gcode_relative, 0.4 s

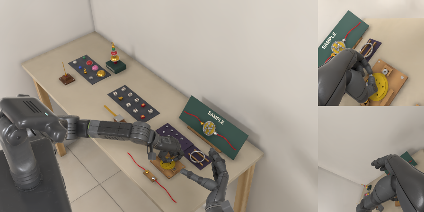R 467 -50 346, -28 94 17, 96 29 -5, 96, tips 15 -12 123, 21 106 124, 4 106 125, -13 107 122, -28 104 102. L 507 229 17, 8 -2 -100, -98 16 -8, 0, tips 17 -34 106, 19 -55 108, 7 -43 69, -9 -40 61, -21 -39 56. Camera 115 -667 1228, 26 69 -68, 92 -39 -4

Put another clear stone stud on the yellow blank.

T1 G91 G1 X0.0 Y-0.1 Z0.0
T2 G91 G1 X-0.6 Y-0.3 Z-3.9 A0.0 B0.0 C0.0 S0.2
